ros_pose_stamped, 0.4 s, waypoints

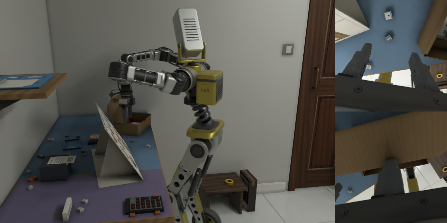R 455 -11 238, 0 0 -100, 12 -99 0, 0. L 348 192 147, 0 0 -100, 12 -99 0, 61. Base. Camera -523 1630 685, 38 -88 -29, -92 -40 -1
right_pose: {position: {x: 0.4552, y: -0.0111, z: 0.2384}, orientation: {x: -0.998, y: -0.058, z: -0.001, w: 0.000}}
right_gripper: {position: 0.0000}
left_pose: {position: {x: 0.3483, y: 0.1917, z: 0.1475}, orientation: {x: 0.998, y: 0.060, z: -0.001, w: 0.001}}
left_gripper: {position: 0.0611}
base: {forward: 0.0000, left: 0.0000, turn_left: 0.000}

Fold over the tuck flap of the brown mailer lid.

right_pose: {position: {x: 0.4522, y: -0.0119, z: 0.2285}, orientation: {x: -0.998, y: -0.058, z: 0.000, w: 0.000}}
right_gripper: {position: 0.0002}
left_pose: {position: {x: 0.3584, y: 0.1923, z: 0.1583}, orientation: {x: 1.000, y: -0.001, z: 0.009, w: 0.011}}
left_gripper: {position: 0.0561}
